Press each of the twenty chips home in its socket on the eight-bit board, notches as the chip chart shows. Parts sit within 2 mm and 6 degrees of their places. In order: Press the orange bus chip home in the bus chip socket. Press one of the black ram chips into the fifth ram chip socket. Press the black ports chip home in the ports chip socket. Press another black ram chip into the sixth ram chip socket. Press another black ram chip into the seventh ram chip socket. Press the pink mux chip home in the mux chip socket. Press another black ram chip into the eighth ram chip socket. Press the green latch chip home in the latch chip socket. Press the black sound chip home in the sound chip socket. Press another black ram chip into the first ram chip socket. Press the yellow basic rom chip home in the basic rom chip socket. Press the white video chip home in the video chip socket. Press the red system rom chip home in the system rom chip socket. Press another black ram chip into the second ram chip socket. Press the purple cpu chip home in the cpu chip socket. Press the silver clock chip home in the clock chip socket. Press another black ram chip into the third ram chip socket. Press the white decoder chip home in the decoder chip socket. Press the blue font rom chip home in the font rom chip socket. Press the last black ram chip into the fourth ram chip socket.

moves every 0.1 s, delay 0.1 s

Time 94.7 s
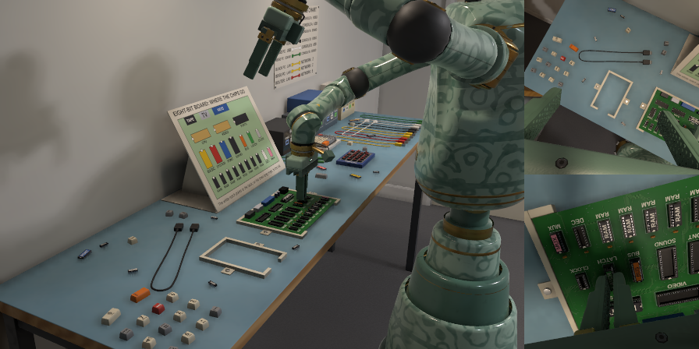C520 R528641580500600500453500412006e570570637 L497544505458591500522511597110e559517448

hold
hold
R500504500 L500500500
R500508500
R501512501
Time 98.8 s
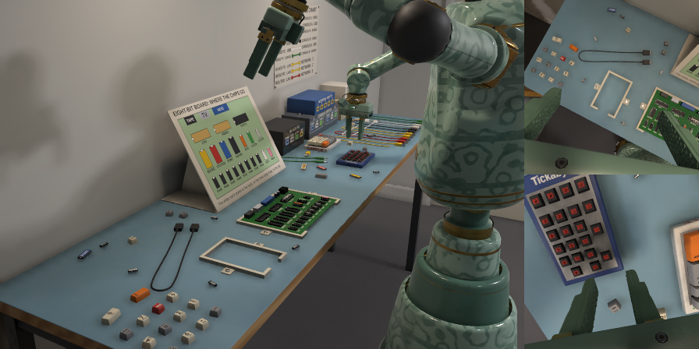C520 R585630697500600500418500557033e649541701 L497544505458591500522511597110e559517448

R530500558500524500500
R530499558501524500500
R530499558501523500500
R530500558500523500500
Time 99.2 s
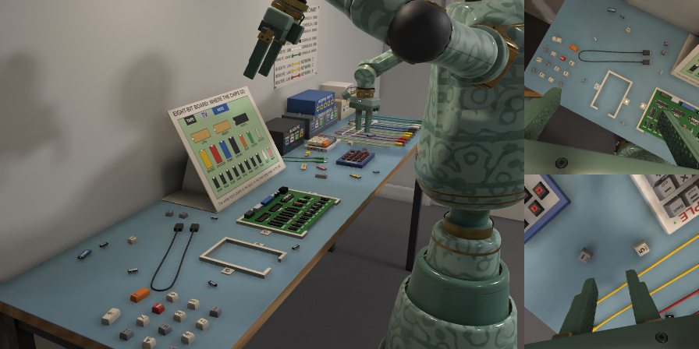C520 R597630721500600500443500582033e654535700 L497544505458591500522511597110e559517448

R529501557500523500500
R526505551500522500500
R522511541501519499500
R514515526501516499500
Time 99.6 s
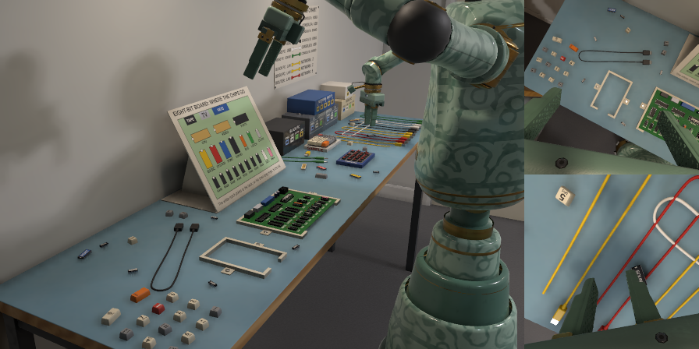C520 R608630745499600499473500596033e652538700 L497544505458591500522511597110e559517448

R507516514501512500500
R502511505
hold
R500500500500500499500
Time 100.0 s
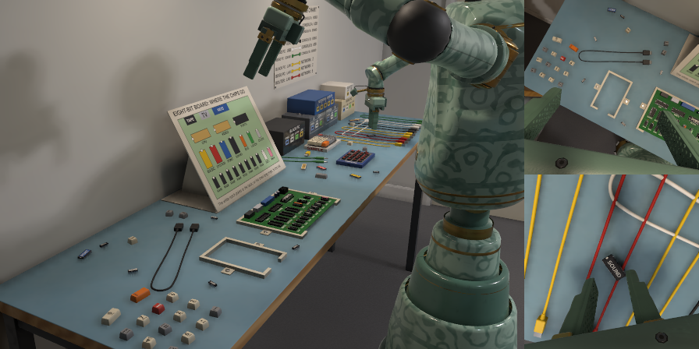C520 R612636753499600500490500599033e647545700 L497544505458591500522511597110e559517448

hold
R500500500500500500500
hold
hold
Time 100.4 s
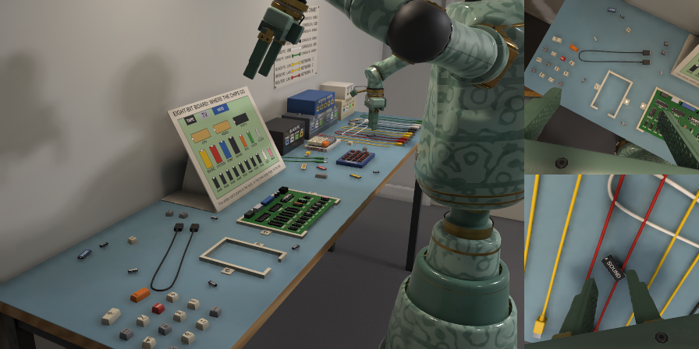C520 R612636753500600500490500600033e647546700 L497544505458591500522511597110e559517448

R501503501
R502507503
R502509503
R502507503
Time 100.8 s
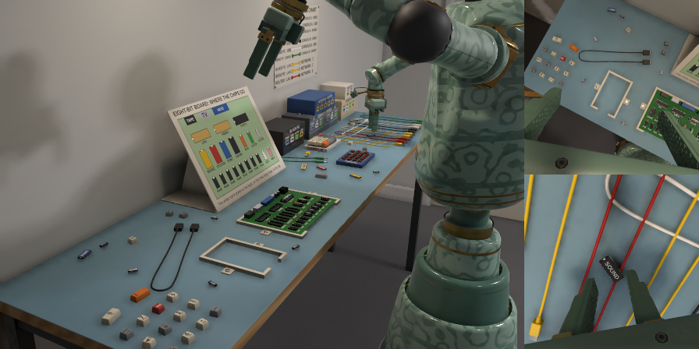C520 R613638754500600500490500599033e646547700 L497544505458591500522511597110e559517448

R501506502
R500506500
R500505500
R501503500
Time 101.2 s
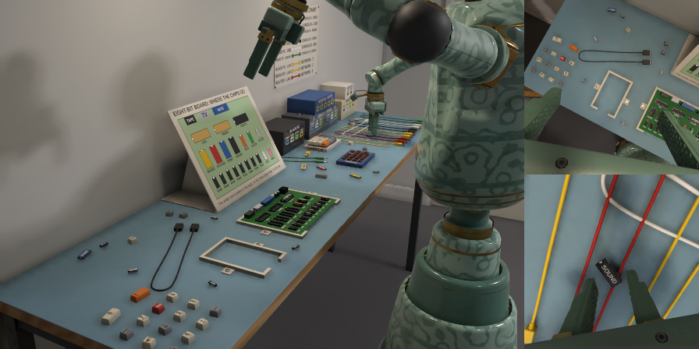C520 R613641755500600500490500600033e644550700 L497544505458591500522511597110e559517448

R501502500
hold
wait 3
R500500500
R500501500
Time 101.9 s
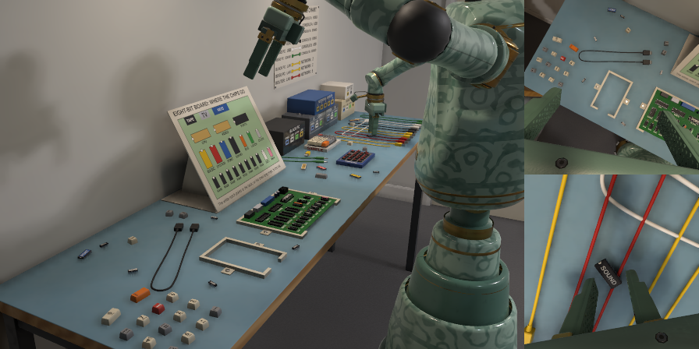C520 R613642755500600500490500599033e644551700 L497544505458591500522511597110e559517448

R500502500
hold
R500501499
R500501499
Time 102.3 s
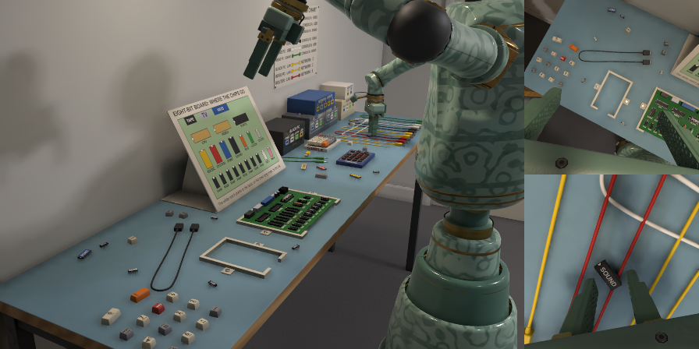C520 R613643755500600500490500599033e643551700 L497544505458591500522511597110e559517448

R500501500
R500501500
R500501500
R501502500
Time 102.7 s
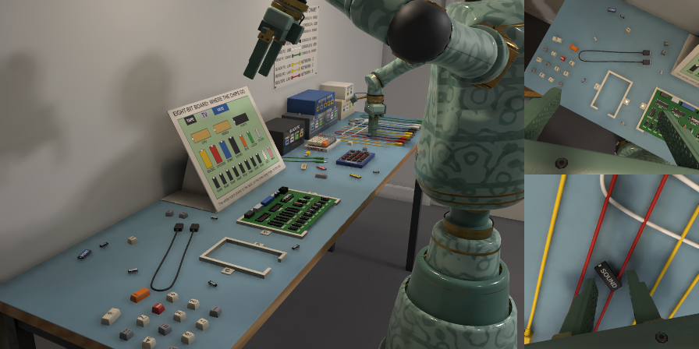C520 R613643755500600500490500599033e643552700 L497544505458591500522511597110e559517448

hold
R500501500
R500501500
hold
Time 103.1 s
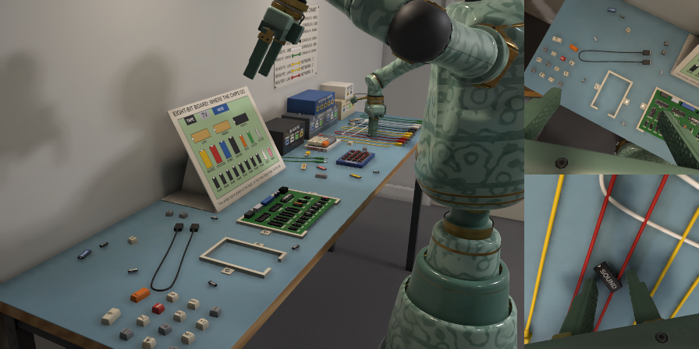C520 R613644755500600500490500599033e643552699 L497544505458591500522511597110e559517448

hold
hold
R500500499500500500467
hold
hold
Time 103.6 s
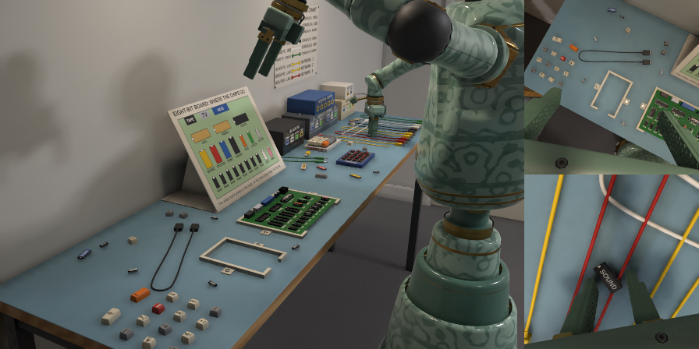C520 R613644755500600500490500599018e643552699 L497544505458591500522511597110e559517448

hold
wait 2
R500493500
R500485499500498500500
R497476493500489500500
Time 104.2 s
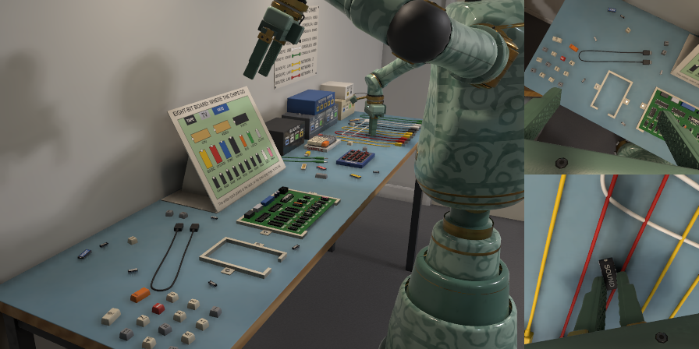C520 R613643754500600500490500599014e643552700 L497544505458591500522511597110e559517448

R493471484500477500500
R485473469500464500500
R478479455499456500500
R473488445499451500500
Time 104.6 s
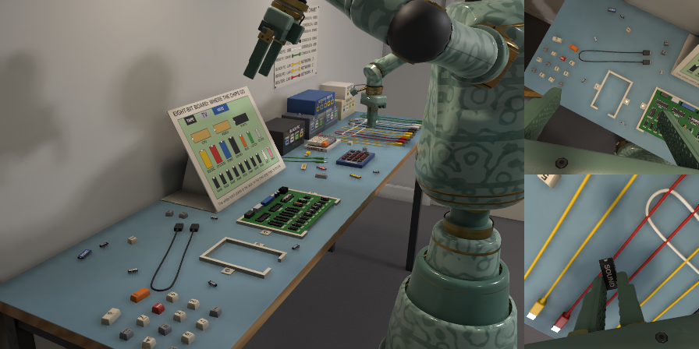C520 R608632745500600501453499588014e651541701 L497544505458591499522511597110e559517448

R471494440499450500500
R470498439499450500500
R469499439499450500500
R469501439499450500500
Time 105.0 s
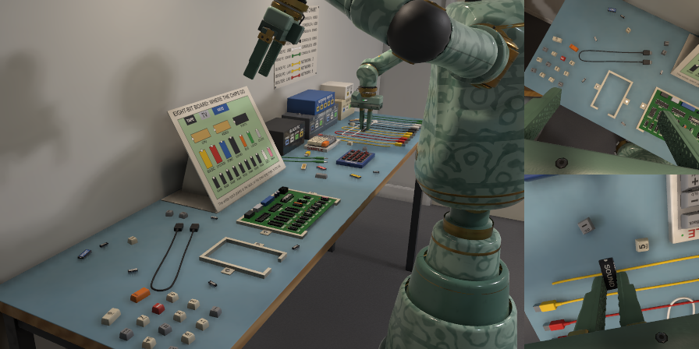C520 R597629721500600501407500536014e654534700 L497544505458591499522511597110e559517448

R469501439500450500500
R469500439500450500500
R469500440499451500500e478520502
R470500440499452499500e472522501
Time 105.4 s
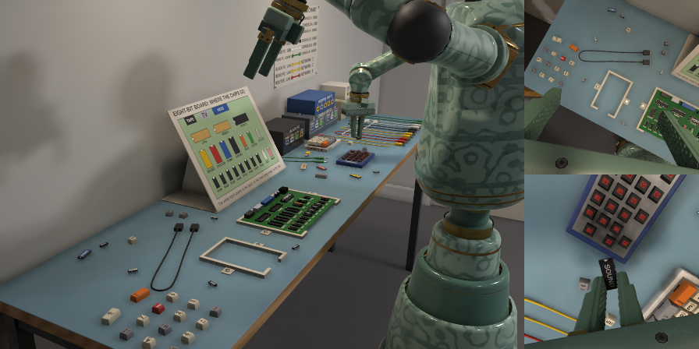C520 R585629695500600501407500464014e650540701 L497544505458591499522511597110e559517448

R469499440500451500500e468525499
R470501439500451500500
R469500439499450500500
R470500439499451500500
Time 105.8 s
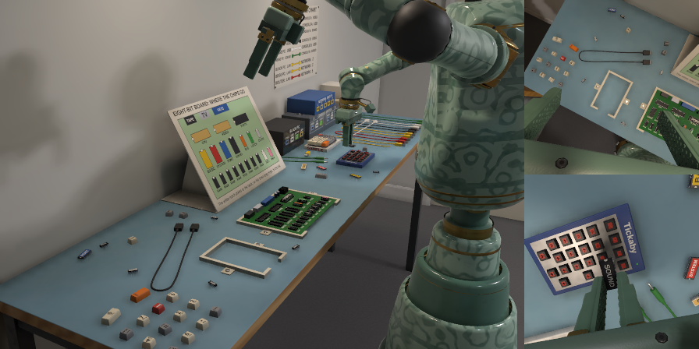C520 R572630670500600500452500412014e637550700 L497544505458591499522511597110e559517448

R470500439500451500500
R470500440500451500500
R470499440500450500500
R470499440500450500500
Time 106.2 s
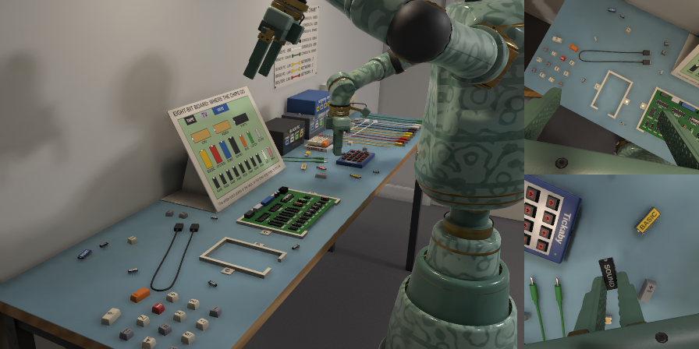C520 R560630644500600500522500402014e615560694 L497544505458591499522511597110e559517448

R470499440500451500500
R470500439500450500500
R470500439499450500500
R469499439499450500500
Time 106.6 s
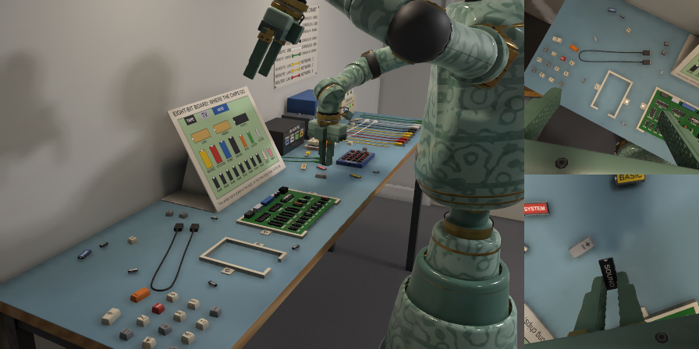C520 R548630619500600501581500442014e591562679 L497544505458591499522511597110e559517448

R470499440500451500500
R470499439500451500500
R470499439499450500500
R469500439499450500500
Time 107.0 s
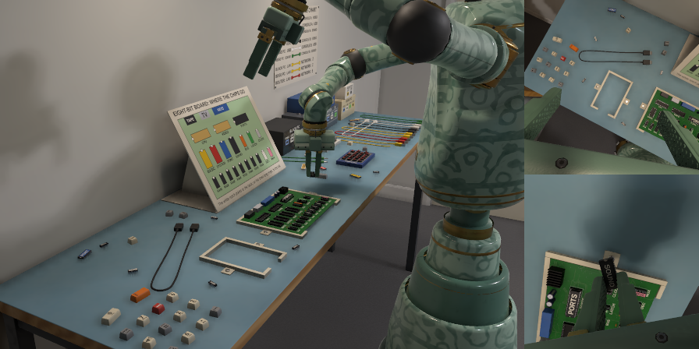C520 R536630593500600501600500509014e572558657 L497544505458591499522511597110e559517448

R471503442499451500500
R474509448499454500500
R479515458499459500500
R486518473499467501500
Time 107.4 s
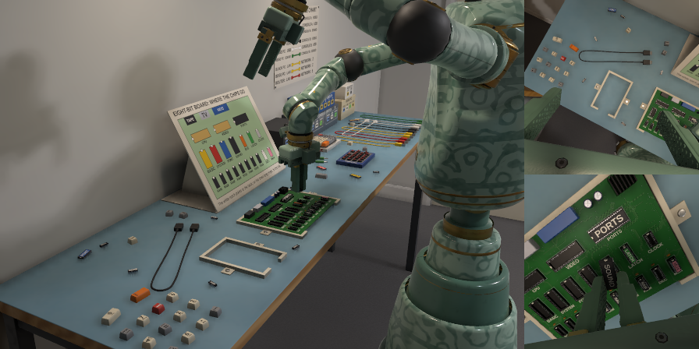C520 R525632570501600501571499570014e564555630 L497544505458591499522511597110e559517448

R494518486499476501500
R498512496500487500500
R500505500500495500500
hold
